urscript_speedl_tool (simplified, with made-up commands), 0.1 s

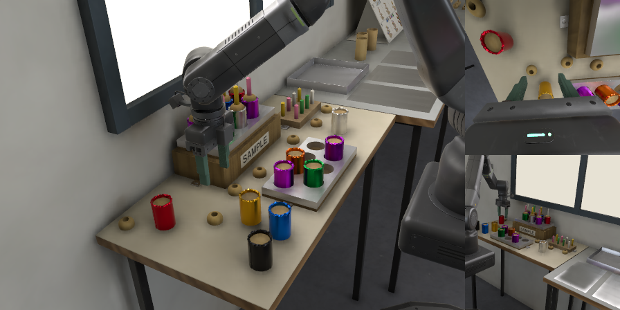R -71 501 799, 0 100 0, 52 0 85, 64. Base. Camera 607, -3 50 86, 100 7 0

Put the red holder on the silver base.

speedl(in_tool([0.137, -0.176, 0.015, 0.00, 0.00, 0.00]), a=5)
rq_move(106)
set_base([0.000, 0.000, 0.00])
